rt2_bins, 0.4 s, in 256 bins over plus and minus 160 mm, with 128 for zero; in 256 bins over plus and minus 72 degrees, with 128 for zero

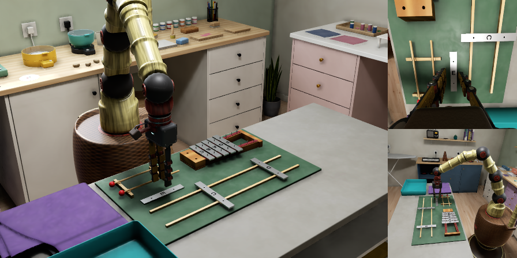R 609 -167 67, 0 1 -100, 100 3 0, 34. Base. Camera 1609 -793 789, -72 54 -44, 60 80 -1

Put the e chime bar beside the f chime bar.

0 129 124 121 128 128 126 189 128 128 128
